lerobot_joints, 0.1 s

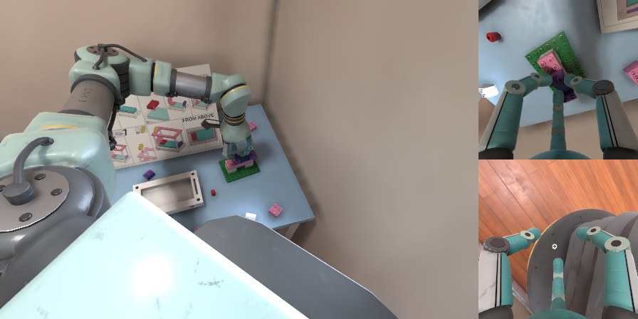R joints -9 15 -50 31 -142 50 95, -93 -237 426, -54 12 -84, 22 97 -1, 60, tips 0 -38 147, 33 19 147, -33 19 147. L joints 75 55 -98 102 -127 85 81, 460 308 868, 0 -2 -100, 57 82 -2, 22, tips 0 19 147, 16 -9 147, -16 -9 147. Torso joints 433. Base. Head 34 54. Camera 84 42 1459, 49 33 -81, 56 -83 0
{"right_j1.pos": -9.2, "right_j2.pos": 14.6, "right_j3.pos": -50.1, "right_j4.pos": 30.8, "right_j5.pos": -142.4, "right_j6.pos": 49.5, "right_j7.pos": 94.8, "right_grip.pos": 42, "right_thumb_x.pos": 0.0, "right_thumb_y.pos": -37.6, "right_thumb_z.pos": 146.8, "right_index_x.pos": 33.0, "right_index_y.pos": 19.0, "right_index_z.pos": 146.8, "right_middle_x.pos": -33.0, "right_middle_y.pos": 19.0, "right_middle_z.pos": 146.8, "left_j1.pos": 75.3, "left_j2.pos": 54.5, "left_j3.pos": -97.7, "left_j4.pos": 102.4, "left_j5.pos": -127.1, "left_j6.pos": 85.4, "left_j7.pos": 80.9, "left_grip.pos": 15, "left_thumb_x.pos": 0.0, "left_thumb_y.pos": 18.8, "left_thumb_z.pos": 146.9, "left_index_x.pos": 16.3, "left_index_y.pos": -9.3, "left_index_z.pos": 146.6, "left_middle_x.pos": -16.5, "left_middle_y.pos": -9.4, "left_middle_z.pos": 146.8, "t1.pos": 432.9, "forward.pos": 0.0, "left.pos": 0.0, "turn_left.pos": 0.0, "pan.pos": 34.0, "tilt.pos": 53.8}

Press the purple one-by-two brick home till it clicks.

{"right_j1.pos": -9.2, "right_j2.pos": 14.6, "right_j3.pos": -50.1, "right_j4.pos": 30.8, "right_j5.pos": -142.3, "right_j6.pos": 49.5, "right_j7.pos": 94.8, "right_grip.pos": 42, "right_thumb_x.pos": 0.0, "right_thumb_y.pos": -38.1, "right_thumb_z.pos": 146.7, "right_index_x.pos": 33.1, "right_index_y.pos": 18.6, "right_index_z.pos": 146.9, "right_middle_x.pos": -33.1, "right_middle_y.pos": 18.6, "right_middle_z.pos": 146.9, "left_j1.pos": 75.8, "left_j2.pos": 54.0, "left_j3.pos": -98.2, "left_j4.pos": 103.1, "left_j5.pos": -128.2, "left_j6.pos": 86.4, "left_j7.pos": 82.0, "left_grip.pos": 9, "left_thumb_x.pos": 0.0, "left_thumb_y.pos": 13.3, "left_thumb_z.pos": 146.9, "left_index_x.pos": 12.4, "left_index_y.pos": -7.4, "left_index_z.pos": 146.6, "left_middle_x.pos": -11.5, "left_middle_y.pos": -6.8, "left_middle_z.pos": 146.8, "t1.pos": 432.9, "forward.pos": 0.0, "left.pos": 0.0, "turn_left.pos": 0.0, "pan.pos": 34.0, "tilt.pos": 53.8}
